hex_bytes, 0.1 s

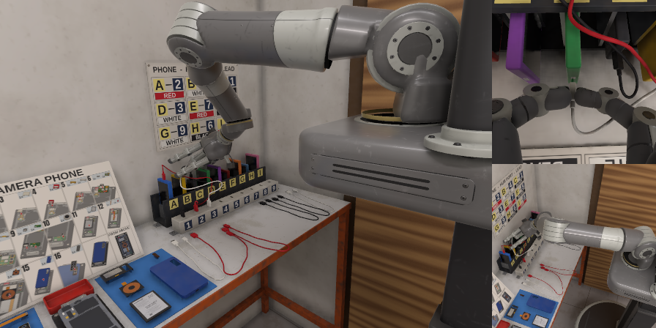R -184 311 1127, -56 65 51, -71 -7 -70, 2, tips 0 -15 155, 30 126 156, 0 10 158, -30 126 156. Base. Camera 1267, -1 27 96, 100 4 0

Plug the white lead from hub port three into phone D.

7F67FB7F1800800800DA18007EE8028008008008008187FD800800800800800800
